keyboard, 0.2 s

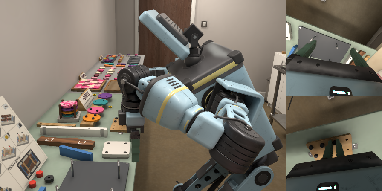R -58 579 1278, 0 100 0, -5 0 -100, 12. L -21 402 719, 0 100 0, 10 0 -100, 110. Base. Camera 604, 0 32 95, 100 -2 0

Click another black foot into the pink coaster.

R> r3 x12
